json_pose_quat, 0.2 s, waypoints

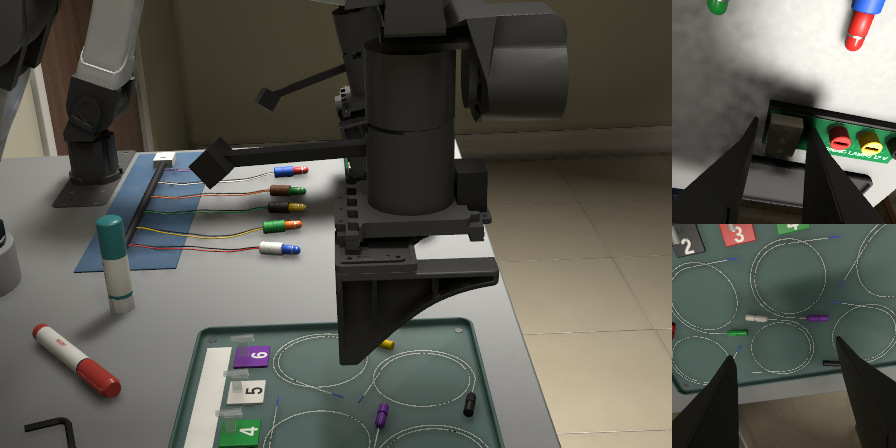R 397 -296 115, -1 -2 -100, -1 100 -2, 75. L 408 254 22, 19 0 -98, -3 100 0, 38. Camera 405 -860 447, -2 91 -42, 100 0 -5
{"right": {"position": [0.397, -0.296, 0.115], "rotation": [0.005, 0.003, -1.000, 0.008], "gripper": 0.075}, "left": {"position": [0.408, 0.254, 0.022], "rotation": [0.096, -0.015, 0.995, 0.001], "gripper": 0.038}}

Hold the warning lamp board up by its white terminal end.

{"left": {"gripper": 0.011}}
